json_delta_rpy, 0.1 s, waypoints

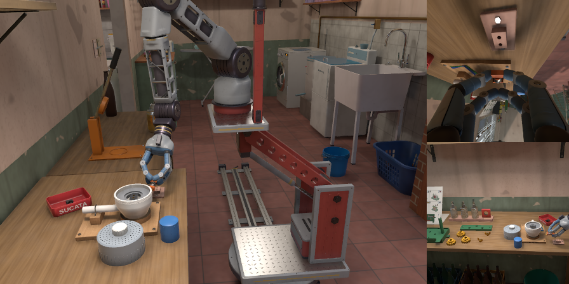R 521 398 79, 20 66 -72, -98 14 -14, 16, tips 18 -16 147, 18 16 147, -18 6 143, -18 -6 143. Camera 391 1418 577, -6 -93 -35, -100 8 -3

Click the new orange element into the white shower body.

{"arm": {"position": {"x": 2.3, "y": 8.2, "z": 31.8}, "rotation": {"roll": -10.5, "pitch": -5.1, "yaw": 14.8}, "grip": 0.00, "thumb": {"thumb_x": 0.0, "thumb_y": 12.8, "thumb_z": -4.9}, "index": {"index_x": 0.0, "index_y": -16.5, "index_z": -6.3}, "middle": {"middle_x": 0.0, "middle_y": -6.2, "middle_z": -3.1}, "ring": {"ring_x": 0.0, "ring_y": 5.6, "ring_z": -2.6}}}
